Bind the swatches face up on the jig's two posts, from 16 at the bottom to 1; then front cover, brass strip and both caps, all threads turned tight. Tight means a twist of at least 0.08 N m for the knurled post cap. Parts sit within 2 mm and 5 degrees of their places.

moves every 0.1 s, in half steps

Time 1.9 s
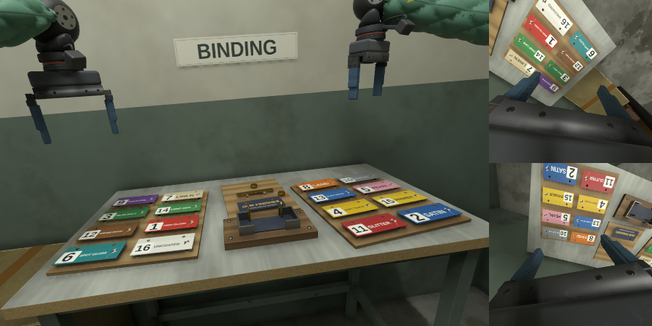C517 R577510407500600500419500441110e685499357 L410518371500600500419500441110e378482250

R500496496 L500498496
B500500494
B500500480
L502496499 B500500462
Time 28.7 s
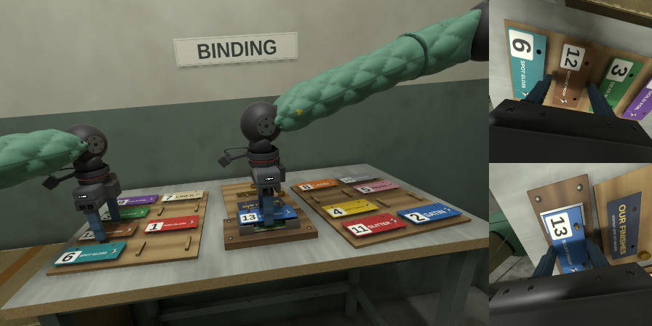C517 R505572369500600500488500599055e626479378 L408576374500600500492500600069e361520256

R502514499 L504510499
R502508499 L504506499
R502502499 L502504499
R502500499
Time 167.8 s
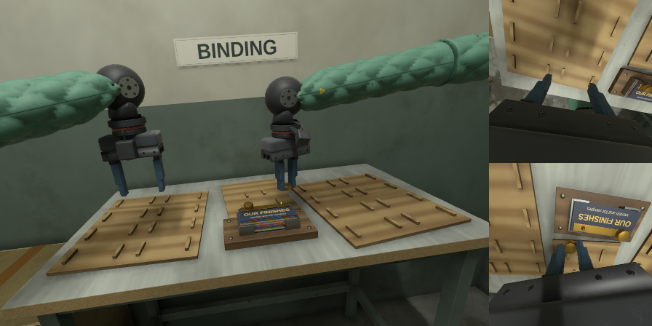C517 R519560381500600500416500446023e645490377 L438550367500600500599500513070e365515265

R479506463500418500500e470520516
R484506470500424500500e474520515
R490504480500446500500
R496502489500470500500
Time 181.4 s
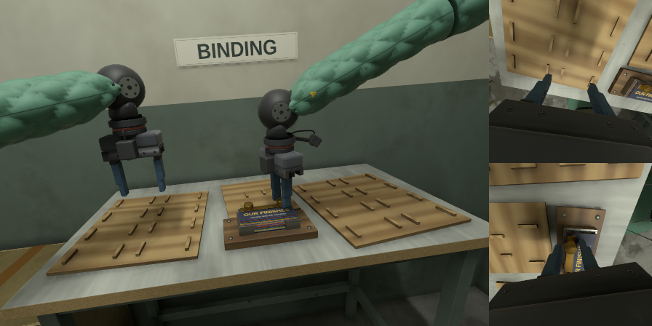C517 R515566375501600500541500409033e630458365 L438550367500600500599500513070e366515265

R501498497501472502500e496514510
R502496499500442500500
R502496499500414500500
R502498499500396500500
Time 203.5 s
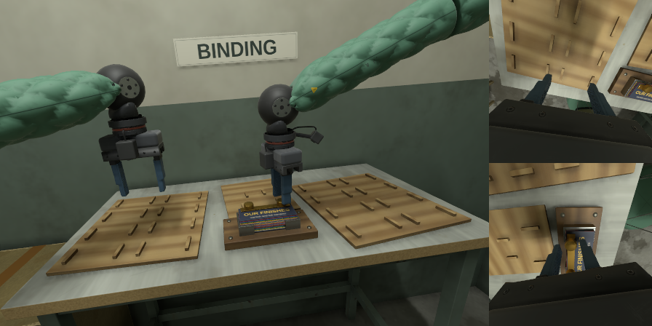C517 R516563375501600501533500406035e633458365 L438550367500600500599500513070e366515265

R562470505498494501500
R584480510500492500500
R592488510500492500500
R595484511500492500500
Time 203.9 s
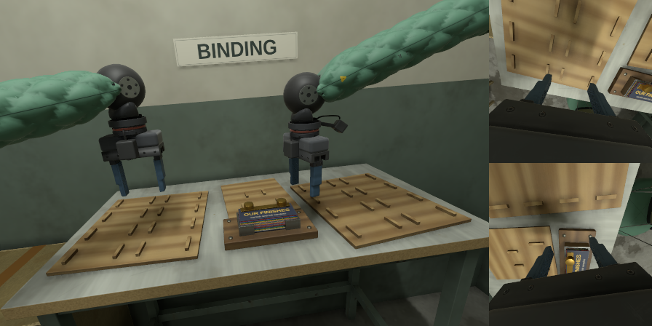C517 R532559377500600500537500407069e650460359 L439549366500600500599500513070e366515265

R592480510500492500500e598558487
R592476510500492500500e600570486
R592478510500494500500e600584486
R592476510502494499500e590574477
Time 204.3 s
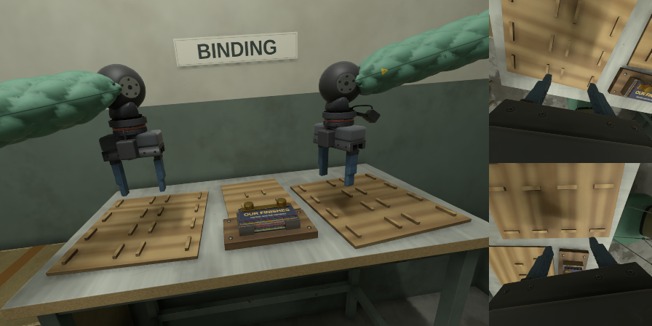C517 R551555379499600500543500410069e673474354 L439549367500600500599500513070e366515265

R588476510499492498500e577558471
R578476507499492498500e563544470
R562482505499492498500e549550482
R545486504502492499500e533546491
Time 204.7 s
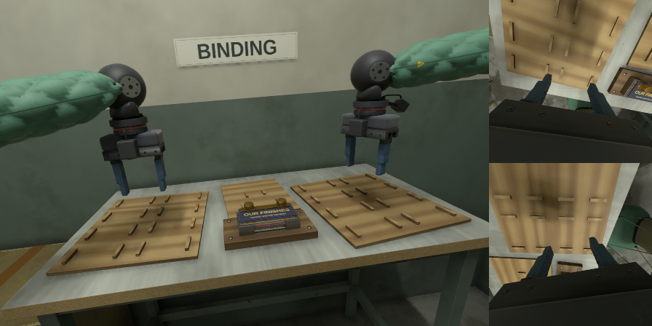C517 R568551381500600500548500412069e690486347 L439549367500600500599500513070e366515265

R529492503500494500500
R515492500
R506494500
hold
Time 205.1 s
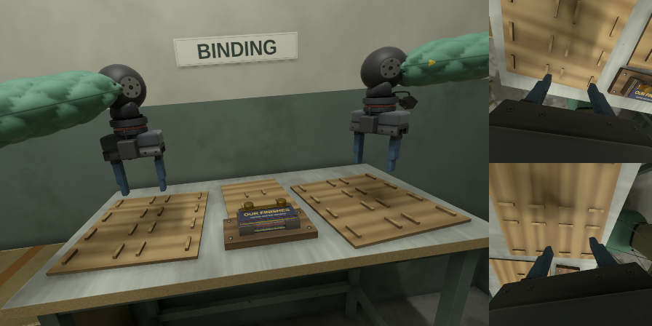C517 R573550382500600500550500413069e694490345 L439549367500600500599500513070e366515265

hold
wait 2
R499496496
R496496495 L497498497
hold
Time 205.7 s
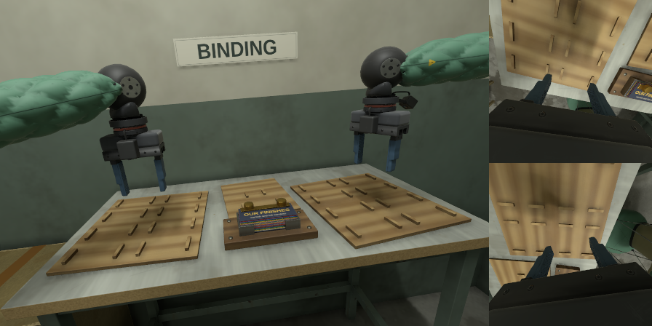C517 R572550382500600500550500413069e694490345 L439549367500600500599500513070e366515265

L497498497
hold
hold
hold
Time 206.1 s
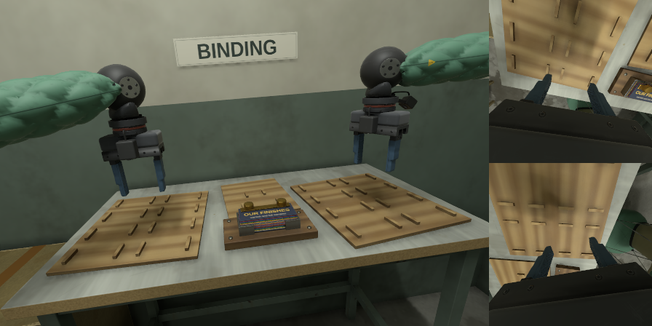C517 R572550382500600500550500413069e693490345 L438549367500600500599500513070e366515265

hold
hold
hold
hold
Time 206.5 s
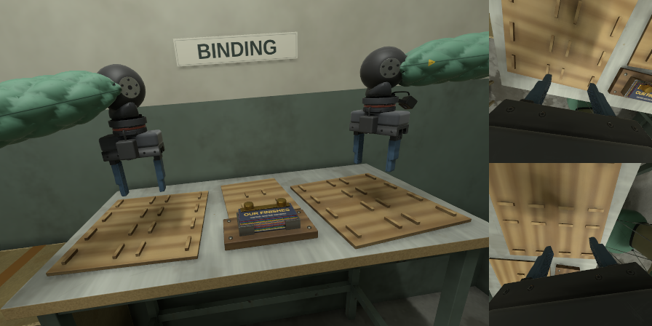C517 R572550382500600500550500413069e693490345 L438549367500600500599500513070e366515265

done
